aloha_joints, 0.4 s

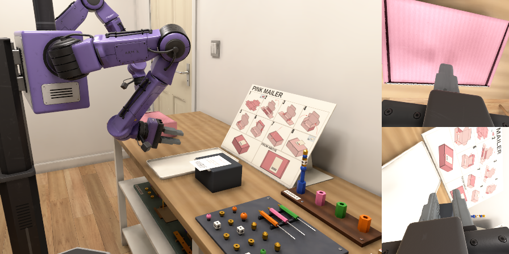R joints 106 25 12 140 -131 -137 130, 403 -264 112, 94 -22 -27, 23 -20 95, 25. L joints 141 -2 7 114 25 -23 -12, 475 162 121, 12 -18 -98, -12 -98 17, 0. Torso joints 786. Base. Camera -116 -1159 474, 51 80 -30, 84 -54 0
[2.460, -0.031, 0.121, 1.990, 0.441, -0.401, -0.210, 0.00, 1.842, 0.438, 0.209, 2.442, -2.279, -2.397, 2.261, 0.26, 0.786, 0.000, 0.000, 0.000]

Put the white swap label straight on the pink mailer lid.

[2.347, -0.151, 0.106, 1.631, 0.518, -0.670, -0.030, 0.00, 1.842, 0.492, -0.400, 2.437, -2.648, -2.584, 2.548, 0.26, 0.786, 0.000, 0.000, 0.000]
